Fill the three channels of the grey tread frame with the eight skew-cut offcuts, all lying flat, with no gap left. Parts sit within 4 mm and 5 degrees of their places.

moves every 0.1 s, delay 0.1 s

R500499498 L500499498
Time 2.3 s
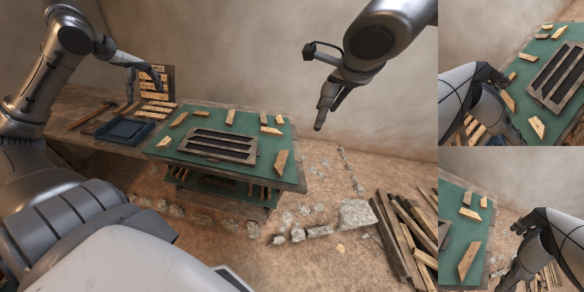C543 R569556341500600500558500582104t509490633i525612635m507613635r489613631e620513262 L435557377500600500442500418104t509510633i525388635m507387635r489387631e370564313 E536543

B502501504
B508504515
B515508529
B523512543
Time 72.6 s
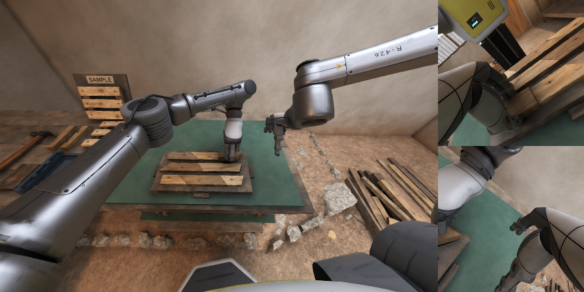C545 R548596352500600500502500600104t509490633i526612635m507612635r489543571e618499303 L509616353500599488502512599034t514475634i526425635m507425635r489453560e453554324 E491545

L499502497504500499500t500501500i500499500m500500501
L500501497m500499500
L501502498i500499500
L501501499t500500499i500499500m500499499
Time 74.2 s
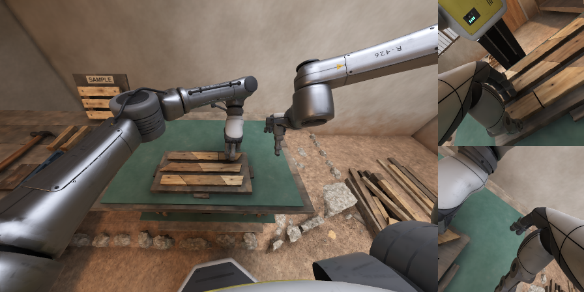C545 R548596352500600500502500600104t509490633i526612635m507612635r489543571e618499303 L509611353500600495502505600043t514480634i526421635m507420635r489455564e449549325 E491545

L475491498505500500500t499504500i500493500m500494500r500501506e472489503
L467489499502500500500t499508500i500490500m500491500
L458486500t498511500i500489500m500489500r500501504
L451484500t498511500i500489500m500489500
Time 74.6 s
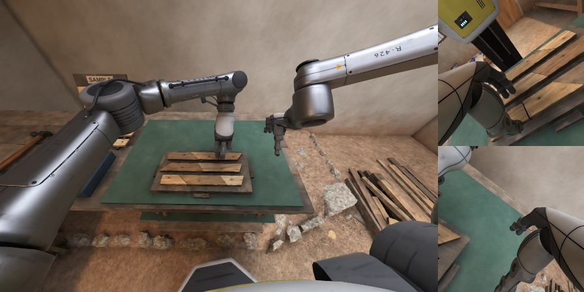C545 R548596352500600500502500600104t509490633i526612635m507612635r489543571e618499303 L496607353500600501502499600059t513487634i526412635m507411635r489456570e434545325 E491545

L448483500t498511500i500489500m500489500e458488494
L447482499t498511500i500489500m500489500e462476492
L447481499t498511500i500489500m500489500e464475490
L448481500t498511500i499492501m500489500e465484489
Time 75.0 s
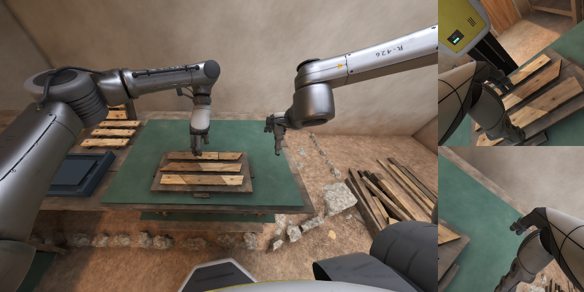C545 R549596352500600500502500600104t509490633i526612635m507612635r489543571e618499302 L474599353500600501502499600087t510501634i526397636m507397636r489456571e416536321 E491545

L447482500t499510499i499494501m500490500e467483487
L447483500t499506499i500495500e472479487
L453484500i500496499e476482487
L462486500e481491490
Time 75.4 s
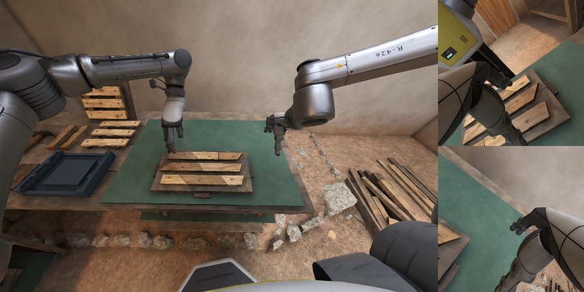C545 R549596352500600500502500600104t509490633i526612635m507612635r489543571e619499302 L453593353500600500502500600104t509510633i525390636m507388636r489456571e402528315 E491545

L471490499e487495493
L479493499e493493495
L489496499e499494498
L496497499
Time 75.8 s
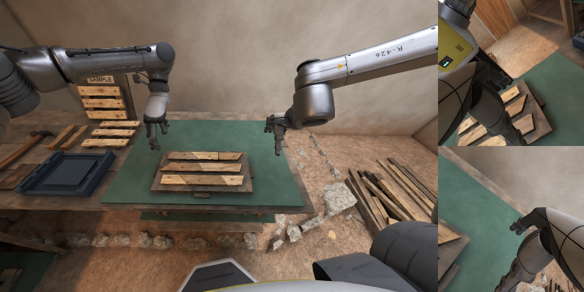C545 R549596352500600500502500600104t509490633i526612635m507612635r489543571e619499302 L444590353500600500502500600104t509510633i525388635m507388636r489456571e397525312 E491545

L499499499
hold
hold
hold
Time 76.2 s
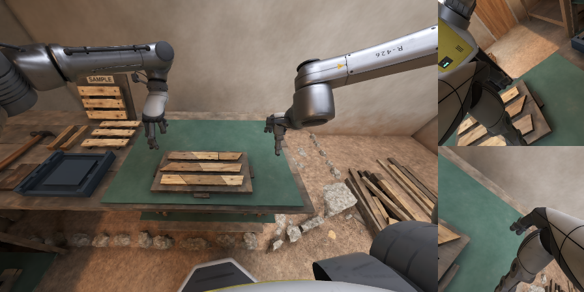C545 R549596352500600500502500600104t509490633i526612635m507612635r489543571e619499302 L444589353500600500502500600104t509510633i525388635m507388636r489456571e397525312 E491545

hold
hold
hold
hold
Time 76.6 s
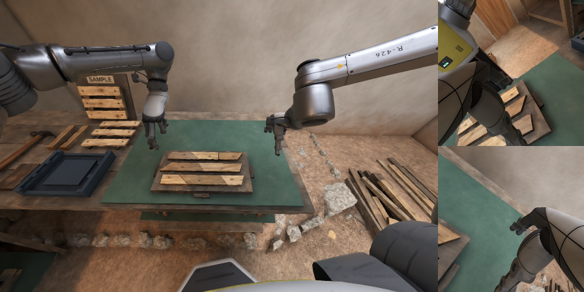C545 R549596352500600500502500600104t509490633i526612635m507612635r489543571e619499302 L444590353500600500502500600104t509510633i525388635m507388636r489456571e397525312 E491545

done
